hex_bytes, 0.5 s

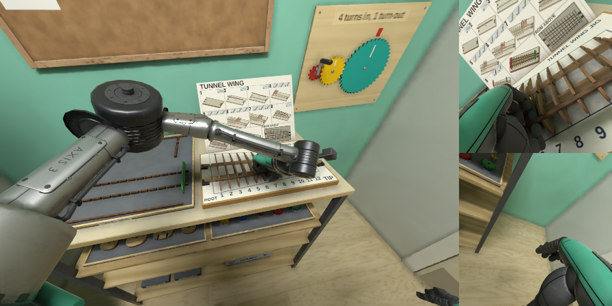R 479 571 22, 0 100 0, 26 0 96, 96, tips 15 -12 123, 21 106 124, 4 106 125, -13 107 122, -28 104 102. L 109 392 362, -11 99 11, 28 14 -95, 0, tips 18 -36 106, 19 -53 108, 7 -45 64, -10 -43 58, -22 -42 52. Base. Head 15 30. Camera 1282, -3 63 78, 100 4 0

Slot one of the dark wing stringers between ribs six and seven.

80080080080080080000080080080080080080080080080080080080080080080080180381D7FA80D7F8FFC7F78248167FF7D581C800800800800800800800800800800800800800800
